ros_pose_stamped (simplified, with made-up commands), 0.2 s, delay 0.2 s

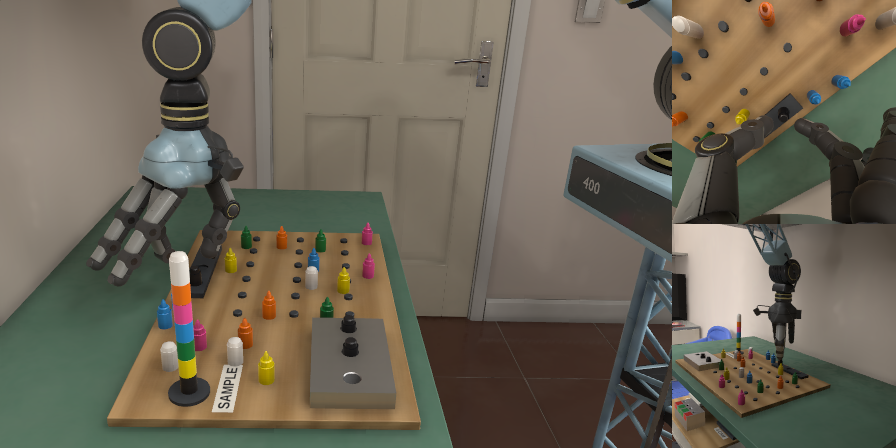R 713 -155 74, 1 1 -100, 82 57 1, 28, tips 0 -27 176, 30 125 157, 0 25 178, -30 123 159. Camera 679 599 425, -20 -90 -39, -98 21 3
pose: {position: {x: 0.7135, y: -0.1551, z: 0.0740}, orientation: {x: 0.464, y: 0.886, z: 0.005, w: 0.003}}
gripper: {position: 0.0279}
thumb: {thumb_x: 0.0000, thumb_y: -0.0266, thumb_z: 0.1761}
index: {index_x: 0.0303, index_y: 0.1247, index_z: 0.1567}
middle: {middle_x: 0.0000, middle_y: 0.0246, middle_z: 0.1784}
ring: {ring_x: -0.0303, ring_y: 0.1228, ring_z: 0.1588}

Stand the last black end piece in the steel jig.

pose: {position: {x: 0.7136, y: -0.1550, z: 0.0508}, orientation: {x: 0.460, y: 0.888, z: 0.005, w: 0.007}}
gripper: {position: 0.0281}
thumb: {thumb_x: 0.0000, thumb_y: -0.0268, thumb_z: 0.1761}
index: {index_x: 0.0303, index_y: 0.1251, index_z: 0.1567}
middle: {middle_x: 0.0000, middle_y: 0.0247, middle_z: 0.1783}
ring: {ring_x: -0.0303, ring_y: 0.1252, ring_z: 0.1564}
